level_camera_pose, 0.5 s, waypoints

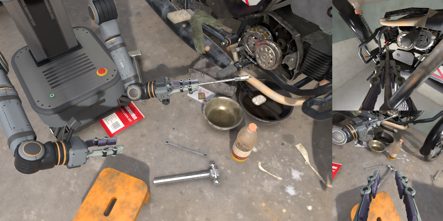R -169 710 363, 77 50 39, 58 -32 -75, 36. L 91 759 641, 98 -22 -4, 4 1 100, 8. Camera 1109, -1 82 57, 100 2 0
R458677341577550539558468425036 L523690410598478496504501600008

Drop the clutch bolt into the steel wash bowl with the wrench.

R458677341578550539558468425036 L520716410597522493506505600000
